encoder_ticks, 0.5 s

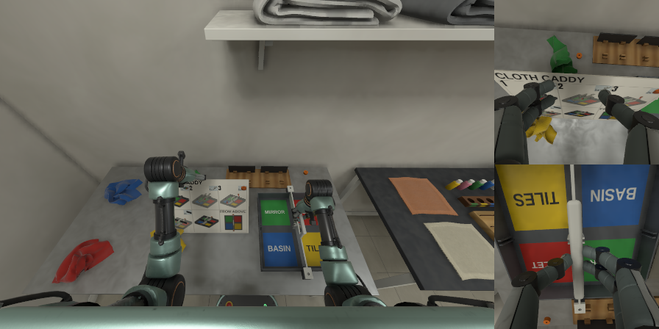R joints 5 2 98 2 -102 -90, 446 -248 953, 0 0 -100, -1 100 0, 10, tips 0 -13 145, 12 14 146, -12 14 146. L joints 9 -4 121 -4 -100 88, 530 223 1131, 50 0 -87, 0 -100 0, 59, tips 0 39 146, 12 -38 147, -12 -38 147. Torso joints 916. Base. Head 0 49. Camera 132 0 1675, 66 0 -75, 0 -100 0
2105,2070,3158,2070,884,1022,10,0,-13,145,12,14,146,-12,14,146,2153,1999,3426,2003,908,3046,59,0,39,146,12,-38,147,-12,-38,147,916,0,0,2048,2048,2601

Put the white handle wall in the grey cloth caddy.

2103,2068,3137,2067,908,1021,0,0,13,131,12,-10,134,-12,-10,134,2153,1999,3426,2003,908,3046,60,0,38,146,12,-38,147,-12,-38,147,916,0,0,2048,2048,2602
